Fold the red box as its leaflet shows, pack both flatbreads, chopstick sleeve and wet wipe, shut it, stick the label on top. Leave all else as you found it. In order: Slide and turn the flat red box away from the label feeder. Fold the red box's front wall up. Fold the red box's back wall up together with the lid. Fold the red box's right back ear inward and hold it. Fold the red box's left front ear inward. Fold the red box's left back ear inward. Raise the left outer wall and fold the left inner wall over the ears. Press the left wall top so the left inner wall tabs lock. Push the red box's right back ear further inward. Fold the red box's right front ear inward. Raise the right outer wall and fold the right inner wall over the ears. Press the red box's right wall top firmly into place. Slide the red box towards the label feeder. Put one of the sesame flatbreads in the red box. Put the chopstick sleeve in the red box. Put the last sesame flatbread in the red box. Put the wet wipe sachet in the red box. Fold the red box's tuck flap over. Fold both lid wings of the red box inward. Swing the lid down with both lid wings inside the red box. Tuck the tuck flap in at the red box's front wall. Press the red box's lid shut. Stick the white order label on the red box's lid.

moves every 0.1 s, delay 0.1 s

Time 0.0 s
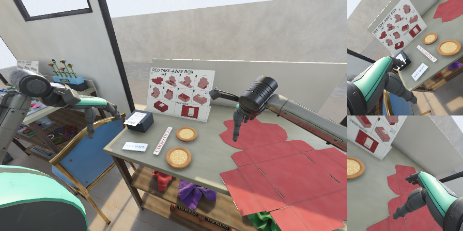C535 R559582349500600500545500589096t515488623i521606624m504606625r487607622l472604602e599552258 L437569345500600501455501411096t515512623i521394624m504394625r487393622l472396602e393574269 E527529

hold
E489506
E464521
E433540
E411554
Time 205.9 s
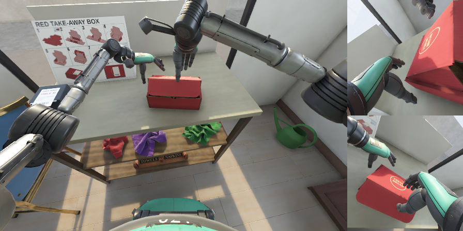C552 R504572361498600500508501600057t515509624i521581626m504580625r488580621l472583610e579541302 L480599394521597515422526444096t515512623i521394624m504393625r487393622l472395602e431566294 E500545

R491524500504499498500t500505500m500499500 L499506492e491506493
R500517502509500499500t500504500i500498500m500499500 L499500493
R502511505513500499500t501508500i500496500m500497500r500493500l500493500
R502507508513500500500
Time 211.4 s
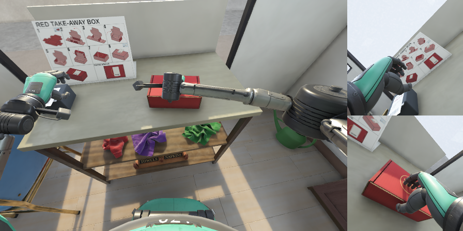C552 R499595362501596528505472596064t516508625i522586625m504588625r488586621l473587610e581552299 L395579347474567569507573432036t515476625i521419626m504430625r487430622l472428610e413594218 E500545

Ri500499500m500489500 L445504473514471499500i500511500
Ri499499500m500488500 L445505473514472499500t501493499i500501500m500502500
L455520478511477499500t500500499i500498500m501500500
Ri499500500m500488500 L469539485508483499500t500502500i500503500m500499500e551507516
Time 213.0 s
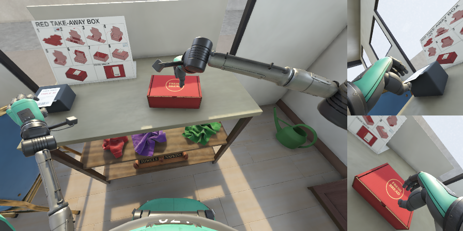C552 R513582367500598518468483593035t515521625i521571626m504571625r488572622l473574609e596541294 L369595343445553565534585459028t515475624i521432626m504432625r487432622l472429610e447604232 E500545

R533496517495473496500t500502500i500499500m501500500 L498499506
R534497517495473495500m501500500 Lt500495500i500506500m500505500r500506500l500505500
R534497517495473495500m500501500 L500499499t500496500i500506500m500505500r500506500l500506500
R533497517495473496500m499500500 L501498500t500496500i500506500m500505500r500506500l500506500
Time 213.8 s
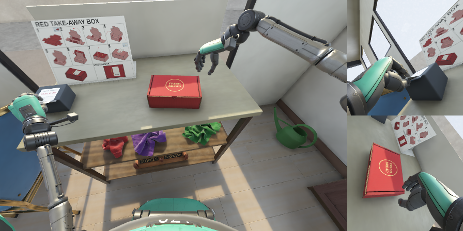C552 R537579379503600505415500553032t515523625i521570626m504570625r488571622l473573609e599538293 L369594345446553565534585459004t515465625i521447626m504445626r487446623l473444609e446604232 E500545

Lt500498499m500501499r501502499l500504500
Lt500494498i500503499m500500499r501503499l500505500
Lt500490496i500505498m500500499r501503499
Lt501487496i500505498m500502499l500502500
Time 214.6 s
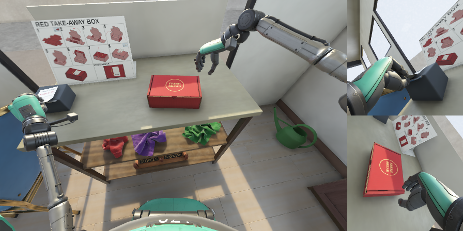C552 R537580379504600506415500553032t515523625i521570626m504570625r488571622l473573609e599538293 L369594345445553565534585459000t516461624i521450625m504448624r487448622l472451609e446604233 E500545

L500489502i499508497
L500482503m500501500
L500479505
L500479506t501492497m500502499
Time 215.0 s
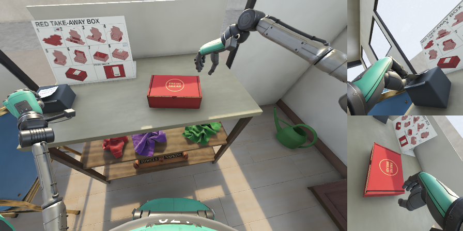C552 R537579379504600506415500553032t515523625i521570626m504570625r488571622l473573609e599538293 L369588346445553565534585459000t515461624i521451625m504447625r487449621l472451609e441604232 E500545

L499478507t501495498i500506498m500501499
L501475506e479496502
L507465504500501500500e470493498
L516461503t500493498i499505498e476494500
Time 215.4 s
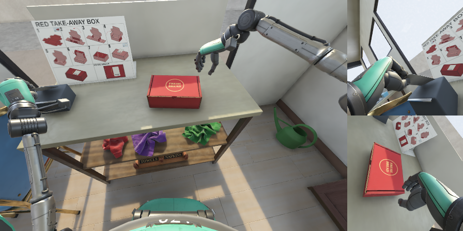C552 R537580379504600506415500553032t515523625i521570626m504570625r488571622l473573609e599538293 L370576349446553565534585459000t515462624i521452625m504448624r487450621l472451609e431602233 E500545

L533475505500502500500e496500503
L547491507500503500500e505502500
L553499508e506502497
L553500508500502500500e502500499
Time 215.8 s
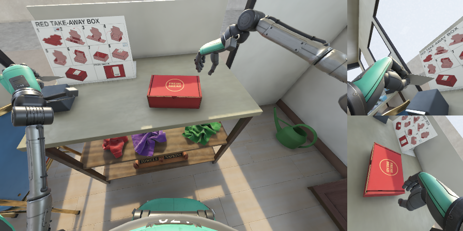C552 R537580379504600506415500553032t515523625i521570626m504570625r488571622l473573609e599538293 L387569352447553566533585459000t515462624i521451625m504448624r487450621l472451609e431602233 E500545

L552501508500503500500t501492498i500506498e502500501
L552502508500503500500t501491497m500502499e501500504
L553501508500503500500i499507497e504500508
L553501509t501491497e503500511
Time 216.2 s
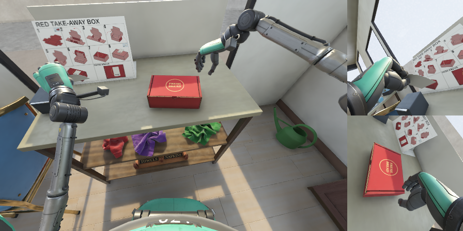C552 R537580379504600506415500553032t515523625i521570626m504570625r488571622l473573609e599538293 L411570355450553568531585458000t515462624i521451625m504448624r487450621l472451609e433602235 E500545

L552501509500502500500t501490497i499508497m500503499e504500514
L552502508499503500500e503499517
L552502508499503499500e505499519
L552501508500503500500e505498522
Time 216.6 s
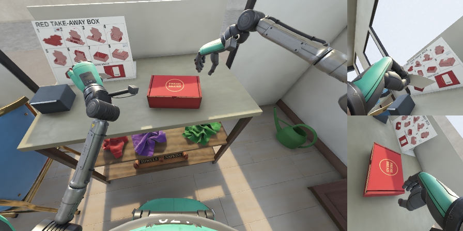C552 R537580379504600506415500553032t515523625i521570626m504570625r488571622l473573609e599538293 L433570359452553570530585456000t515462624i521452625m504448624r487450621l472451609e435602242 E500545

L552501509500503500500e503496526
L552501509500503500500e505494528
L552501508499503500500e505492531
L552501508e503489535
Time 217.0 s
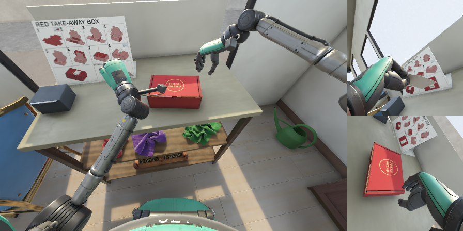C552 R537580379504600506415500553032t515523625i521570626m504570625r488571622l473573609e599538293 L457570363454553572528585455000t515462624i522452625m504448624r487450621l472451609e437600254 E500545

L552501509500503499500e504485539
L552501509500503499500e508483539
L552501508499503500500e516483535
L552501508e527487526
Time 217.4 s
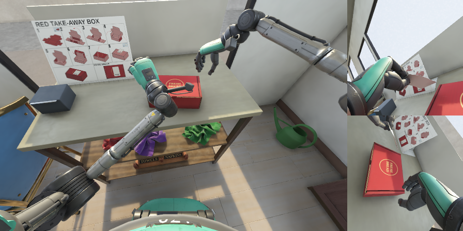C552 R537580379504600506415500553032t515523625i521570626m504570625r488571622l473573609e599538293 L480571367457553573527585455000t515462624i522452625m504448624r487450621l472451609e441593271 E500545

L552500509500503500500e536490518
L552500509500503500500e539490513
L553500508500503499500e536483518
L546500507e527478521
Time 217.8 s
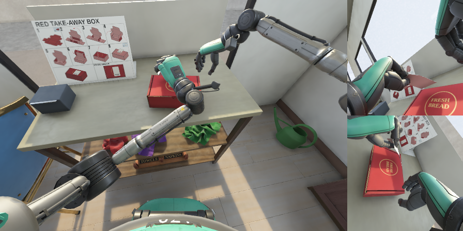C552 R537580379504600506415500553032t515523625i521570626m504570625r488571622l473573609e599538293 L503571371459552575525585454000t515462624i522452625m504448624r487450621l472451609e457587279 E500545

L525500504499502500500e513486513
L507500501e503496504
hold
hold
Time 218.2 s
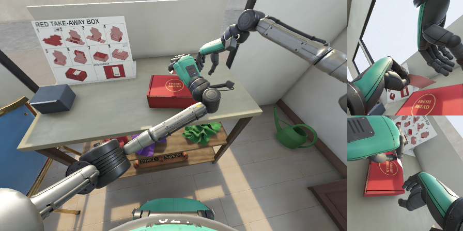C552 R537580379504600506415500553032t515523625i521570626m504570625r488571622l473573609e599538293 L509571372461553575524585453000t515462624i522452625m504448624r487450621l472452609e460583282 E500545

hold
L499509497e495500501
L497518493e490501501
L497521490e491504498
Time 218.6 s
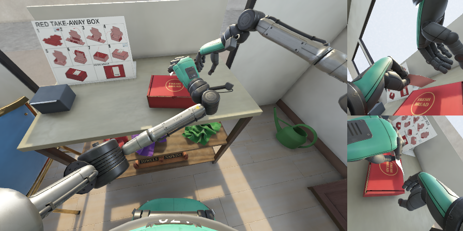C552 R537580379504600506415500553032t515523625i521570626m504570625r488571622l473573609e599538293 L509575370461553575524585453000t515462624i522452625m504448624r487450621l472452609e458584282 E500545

L498520489e495506494
L499519488e497507492
R498500500 L500519488e497507492
R484503503499497501500 L499520488
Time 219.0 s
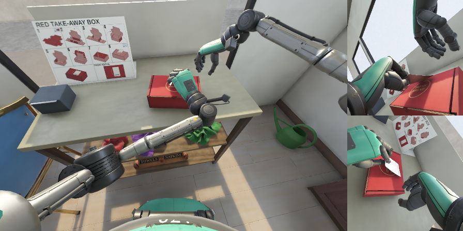C552 R536580379504600506415500553032t515523625i521570626m504570625r488571622l473573609e598539293 L508583366461553575524585453000t515462624i522452625m504448624r487450621l472452609e456587279 E500545

R469506506498494502500 L499519490
R461507507498493502500 L499511494t502489497m501503499r500501500
R461507507498493502500 Lt502492498i499506498
R462507507498493502500 Lt500497499i500502499m500501500r500501500
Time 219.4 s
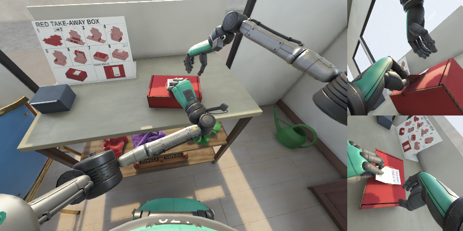C552 R522583382500600503410499545032t515523625i521570626m504570625r488571622l473573609e586540300 L508589363461553575524585453000t516462625i522452625m505449624r487449622l472452609e455589277 E500545

R464510507499494502500 L500498500t499500500i500499500m499499500r500500499
R473519505499495501500e471504507 Lt500501500i500498501m499498500r500498500l500498500
R484527503e480507503 L500498500t500501499i500497501m500497500r500497500l500497500
R494523502500499500500e490508501 L501497500t500502499i500496501m500496500r500497500l500497500
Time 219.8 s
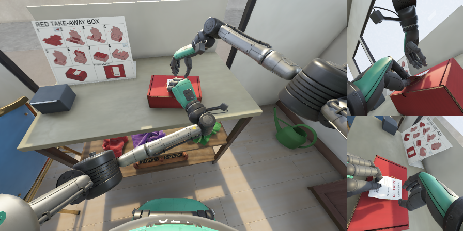C552 R510591384499600500407499538032t515523625i521570626m504570625r488571622l473573609e573542303 L508588363461553575524585453000t515464625i521452625m504447624r487448622l472450609e455589277 E500545

R499513500 L501497500t500505500i500492501m500494501r500493500l500493500
R501508500 L500498500t500508500i500485502m500493501r500491500l500486500
R501511500 Lt500508500i500486501m500494501l500490500
L501499500i500491499r500496500l500493500
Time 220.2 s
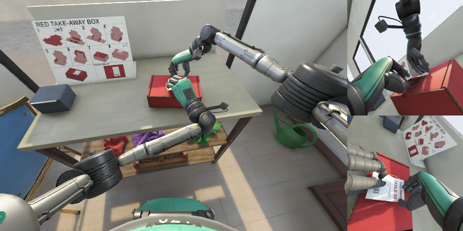C552 R509593385499600501407498538032t515523625i521570625m504570625r488571622l473573609e571543304 L508587363461553575524585453017t516472624i521441627m504439625r487439621l472438609e455588278 E500545

Rt500501500 L501499500t499503500i500497499
Ri501501500
hold
Lt499499500
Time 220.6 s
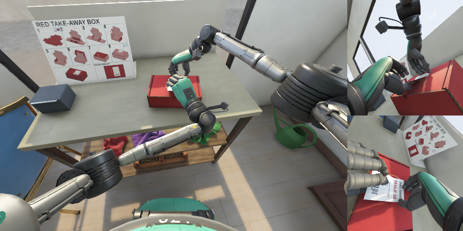C552 R509593385499600501407499538032t515523624i521570625m504570625r488571622l473573609e571543304 L508587363461553575524585453022t515475625i521438626m504438626r487437621l472435609e455588278 E500545

Ri500501500 L500501499
R501509500 L500500492500499500500t499498500
R501507500i500502500 L500500485t499498499
L501500481t500498499
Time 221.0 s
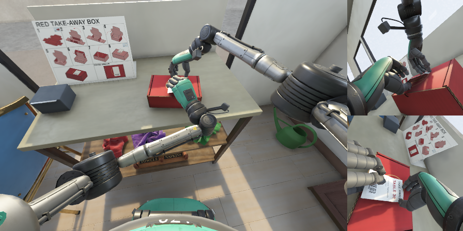C552 R509593384499600500407499537032t515523624i521571625m504570625r488571622l473573609e571543304 L508587359460553575525585453020t514473624i521438626m504438626r487437621l472435609e455590276 E500545

L500501480
Ri500499500 L499504477t500499500
L499509476t500499500e494506491
L499517483e496505492
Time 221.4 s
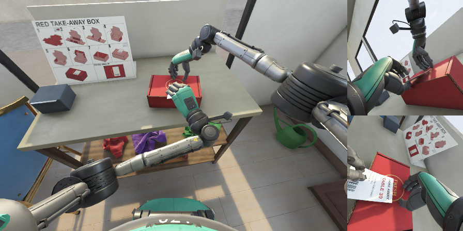C552 R509593384499600500407499537032t515523624i521571625m504570625r488571622l473573609e571543304 L508588349460553575525585453019t515471624i521438626m504438626r487437621l472435609e452592272 E500545

L499525492e499504492
Rt501500500 L500527502e503503495
R501506499 L500523509t500500501e505501498
R501506491 L500514507e504500500
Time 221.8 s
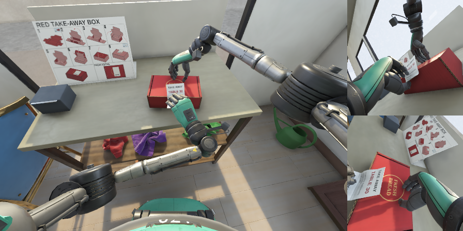C552 R509593384499600500407499537032t514523624i521570625m504570625r488571622l473573609e572543304 L508599349460552575524585454018t515471624i521438626m504438626r487437621l472435609e453594270 E500545

R500506482 L500505503
R500506475m501500500
R500506474t505498501
R500506475t506497501 Lt501501500
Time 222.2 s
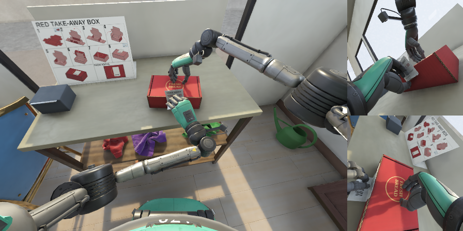C552 R509593376499600501407498538029t512526623i521570625m504570625r488571622l473573609e582545301 L508600349460553575525585453018t515471625i521438626m504438626r487437621l472435609e453594270 E500545

R500505475t506496501
R500505475t507495501
R501500477
R505482485499501501500t505495501e517491494
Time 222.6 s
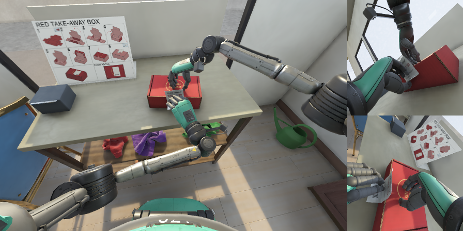C552 R509593366499600501407499537032t518523624i521570625m505570625r488571622l473573609e590546297 L508600349460553575525585453019t515472625i521438626m504438626r487437621l472435609e453594270 E500545

R513465493500503502500t500498501e519484494 L498496497499500499500
R528466494501506503500t497501500e529487486 L490484488497501499500t500501500
R543478491502509504500t496502500e539494475 L479473481495503498500
R550486490502511504500e542497468 L465470490493505497500t499500500
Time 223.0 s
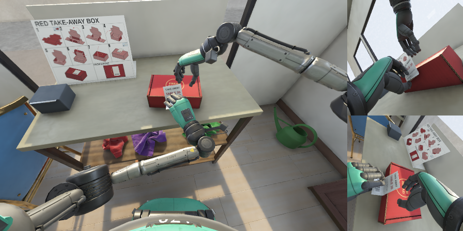C552 R520581363495600503411494545033t516522625i521570625m505570625r488571622l473573609e602541290 L504594344463557573525582449019t515472625i521438626m504438626r487437621l472435609e446595268 E500545

R551488490502511504500e539496466 L455472502490507497500
R550490491502511504500 L450475508489507496500
R550490492502511504500 L450474509489507496500
R550489491502511504500 L451473509489508496500e453484494
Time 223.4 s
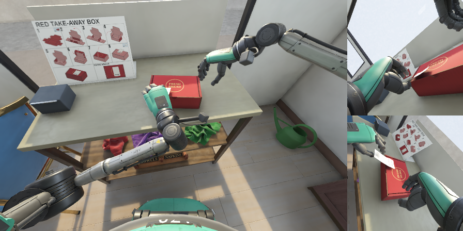C552 R542576359490599508421487559033t515523625i521570625m505570625r488571622l473573609e618539275 L483583347474570567524572434019t515472625i521438626m504438626r487437621l472435609e425592266 E500545

R545490491502510504500 L452473508489508496500e454480494
R527494494501506502500 L451473508489507496500e456477493
L456476507490506496500e461477493
L474486505494504497500e478486495
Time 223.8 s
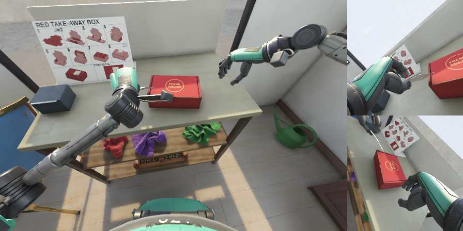C552 R554574357487598512427482566033t515523625i521570625m505570625r488571622l473573609e624538266 L463572350486581557519559421019t515472625i521438626m504438626r487437621l472435609e406582264 E500545

L492496502
L500500500
hold
hold
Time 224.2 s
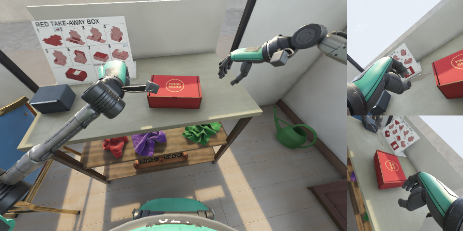C552 R554574357487598511427483566033t515523625i521570625m505570625r488571622l473573609e624538266 L461571350487582556519557420019t515472625i521438626m504438626r487437621l472435609e404581263 E500545

R500500500
hold
R500500500
R499499500
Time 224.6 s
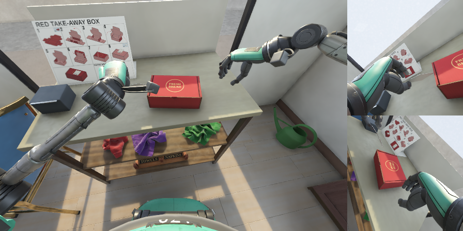C552 R554574357487598511427483566033t515523625i521570625m505570625r488571622l473573609e624538266 L461571350487582556519557420019t515472625i521438626m504438626r487437621l472435609e404581263 E500545

R499499500 Lt501500500
hold
hold
hold
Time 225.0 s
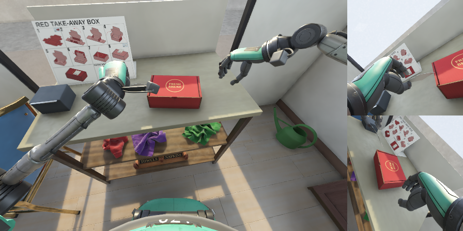C552 R554574358487598511427483566033t515523625i521570625m505570625r488571622l473573609e624538266 L461571350487582556519557420019t515472625i521438626m504438626r487437621l472435609e405581263 E500545

hold
hold
hold
R493502509500498498500 L517499506504498502500
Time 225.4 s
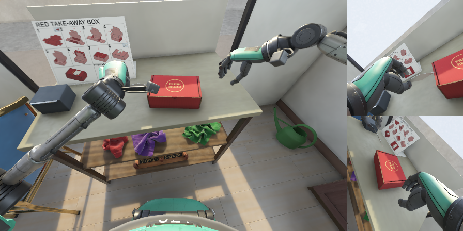C552 R554574358487598511427483566033t515523625i521570625m505570625r488571622l473573609e624538266 L461571350487582556519557420019t515472625i521438626m504438626r487437621l472435609e404581263 E500545

R485504519499496495500 L534499512508495503500t499500500
R482506524498495495500 L543499516510493504500
R483505525499495495500 L543499516510493504500e544507526
R483505523499495495500 L542498514510494503500e542502524
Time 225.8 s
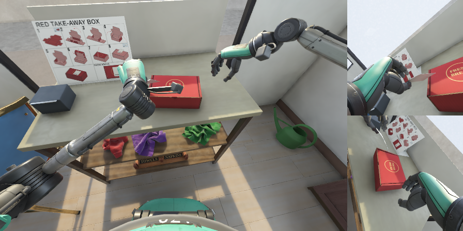C552 R547576366493599509422489561033t515523625i521570625m505570625r488571622l473573609e615539278 L477571356477573564522568430019t515472625i521438626m504438626r487437621l472435609e422586273 E500545

R482504522499495494500 L541497513510494503500e542500521
R482504522499495494500 L541498514509494503500e543498519
R481504522499495495500 L542499515509494503500e544495517
R479505519499495497500 L542500515510494504500e544492514
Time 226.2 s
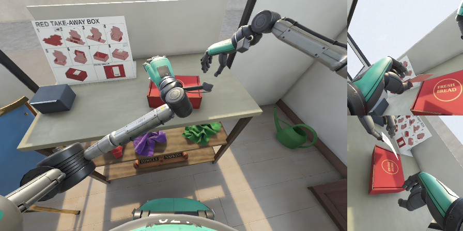C552 R540578376501600506417497555033t515523625i521570625m505570625r488571622l473573609e603539290 L495569363468563571525578443019t515472625i521438626m504438626r487437621l472435609e441585282 E500545

R477504515499495498500 L539503514509495504500e542491511
R475503510499495499500 L529516509507496502500e531496504
R473504507499495500500 L517529505504497501500e519501497
R471504506499495501500 L507528502
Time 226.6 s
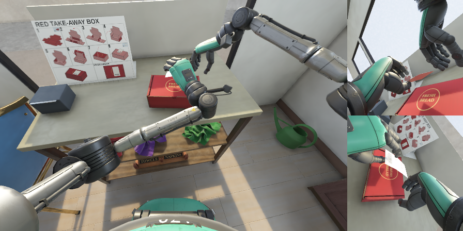C552 R529580381502600504413500548033t515523625i521570625m505570625r488571622l473573609e592539297 L508576367460553575525585453019t515472625i521438626m504438626r487437621l472435609e455583284 E500545

R471503505499495501500 L502521499
R472503504499495501500 L499517497
R473503504499496502500 L499517497
R474506505499496502500 L499516497t501500500
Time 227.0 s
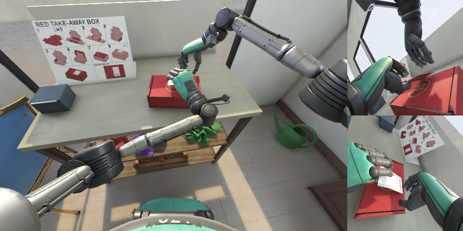C552 R517581383500600502409499542032t515523625i521570625m505570625r488571622l473573609e581540302 L508584367460553575525585453019t515472625i521438626m504438626r487437621l472435609e456585282 E500545

R476510505499496501500 L500515496
R483517503500497501500e482503504 L500509497
R492523501 L500503499
R499519500
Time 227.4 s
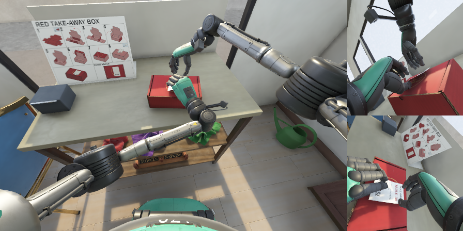C552 R510589384498600501408498538032t515523625i521570625m505570625r488571622l473573609e573542303 L508588366460553575525585453019t515472625i521438626m504438626r487437621l472435609e456586280 E500545

R500513500500500500500
R500509500
R499508500 Lt500500499
R500505500 Lt499500499
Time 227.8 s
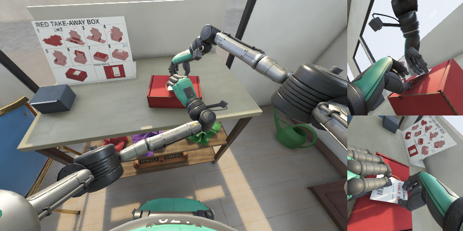C552 R509593385498600501408498538033t515522625i521570625m505570625r488571622l473573609e572544303 L508588366460553575525585453019t516472624i521438626m504438626r487437621l472435609e456586280 E500545

R501505499
R501505496t500501499
R500505493 Lt498500500
R500504492 Lt498500500
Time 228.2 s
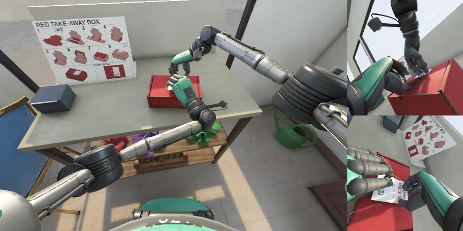C552 R509593383499600501408498538031t513524624i521570625m504570625r488571622l473573609e573544303 L508588366460553575525585453019t516472624i521438626m504438626r487437621l472435609e456586280 E500545

R500504491m499500500
R500504491t502501500i499499500
R500503491t502505500i499497500m500499500
R500503494t502510499i500495499m500498500
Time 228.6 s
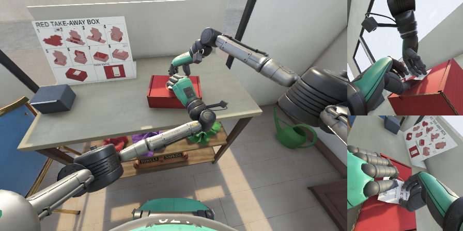C552 R509593380498600501408498538029t514525623i521570625m504570625r488571622l473573609e577545302 L508588366460553575525585453019t514472624i521438626m504438626r487437621l472435609e456586280 E500545

R500503497i500495499m500497500
Rt501505500i500498500m500499500 Lt500499501
Rt501500500i500501500
Rt500496501i500503501m500501501
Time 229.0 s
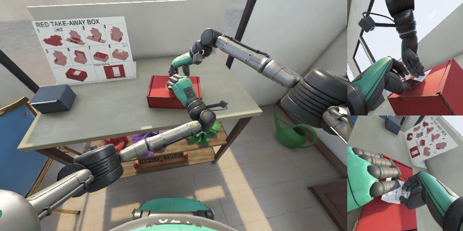C552 R509593380498600501408498538020t515532623i521566625m504568625r488571622l473573609e578545302 L508588366460553575525585453019t514472625i521438626m504438626r487437621l472435609e456586280 E500545

R500504500t500495501 Lt500499500
R501505500t500494501m500502500
R501506499i500502500
Rt500494501i500503500
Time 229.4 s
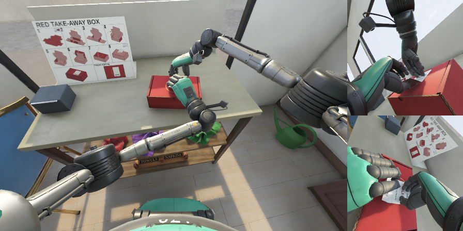C552 R509593380498600501408498538022t515531623i521566625m504569625r488571622l473573609e578545302 L508588366460553575525585453019t515472625i521438626m504438626r487437621l472435609e456586280 E500545

R501507500 Lt500500499
Rm500501501
hold
hold
